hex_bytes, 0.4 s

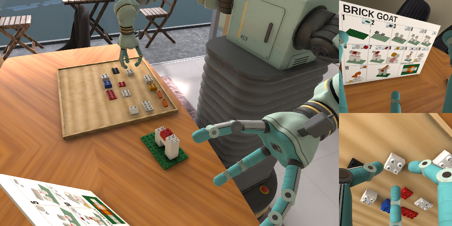R -169 535 984, 0 100 0, 49 0 -87, 45, tips 0 -30 146, 27 15 146, -26 16 146. L 100 296 196, -83 39 -41, -54 -76 36, 142, tips 0 82 147, 71 -41 147, -71 -41 147. Base. Camera 1345, 3 65 76, 100 -4 0

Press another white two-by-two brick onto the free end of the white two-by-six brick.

7DC7FC84F800800800B00800800800800800800800800800800800800800800800000800800800800800800800800800800800800
